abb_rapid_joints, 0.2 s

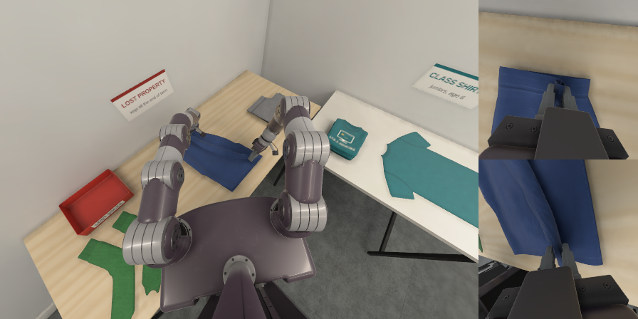R joints 12 54 33 70 36 47 -79, 432 -166 799, -20 49 -85, 54 -67 -51, 18. L joints -8 85 3 39 -32 45 66, 667 188 804, 25 35 -90, 61 -78 -13, 18. Torso joints 740. Base. Camera 8 -12 1597, 47 -9 -88, -18 -98 0
T_ROB_R: MoveAbsJ [11.6,54.3,33.2,70.3,36.4,47.4,-78.9], vmax, fine, tool0;
T_ROB_R: g_MoveTo 17.9;
T_ROB_L: MoveAbsJ [-8.0,85.1,3.5,39.0,-32.5,44.6,66.5], vmax, fine, tool0;
T_ROB_L: g_MoveTo 18.2;
Set_torso [739.8];
Set_base [0.0,0.0,0.0];

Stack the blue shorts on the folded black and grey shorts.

T_ROB_R: MoveAbsJ [11.5,52.9,33.8,71.2,36.0,45.0,-78.9], vmax, fine, tool0;
T_ROB_R: g_MoveTo 29.9;
T_ROB_L: MoveAbsJ [-8.4,86.8,2.3,37.1,-32.1,45.4,66.1], vmax, fine, tool0;
T_ROB_L: g_MoveTo 29.8;
Set_base [-0.1,0.1,0.0];
